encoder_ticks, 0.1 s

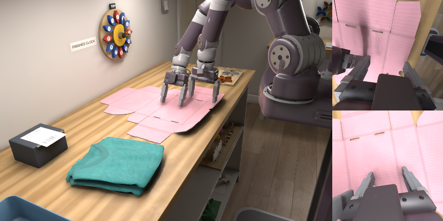R joints -8 49 24 76 52 36 -122, 515 -20 20, 4 47 -88, 100 -7 0, 79. L joints -36 31 25 99 -5 22 -54, 380 -37 59, 7 -1 -100, -100 7 -7, 94. Torso joints 730. Base. Camera 46 940 492, 41 -80 -43, -89 -45 -3
1956,2607,2320,2912,2639,2459,661,79,1636,2398,2329,3175,1993,2302,1438,94,730,0,0,2048

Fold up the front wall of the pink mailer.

1953,2613,2331,2911,2652,2446,645,80,1636,2397,2330,3173,1976,2295,1453,94,729,0,0,2048
